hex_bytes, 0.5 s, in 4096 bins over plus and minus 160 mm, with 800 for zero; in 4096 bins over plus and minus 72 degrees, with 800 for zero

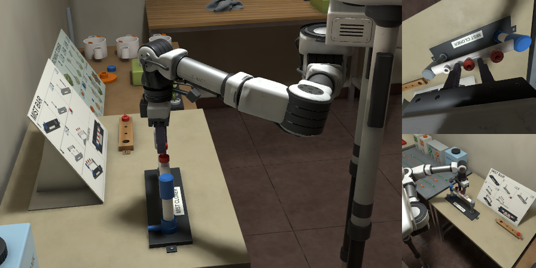R -111 624 1193, 0 100 1, 0 1 -100, 39. Base. Camera 803, -1 45 89, 100 3 0

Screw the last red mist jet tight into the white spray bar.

7535E265D8018035A2A44800800800
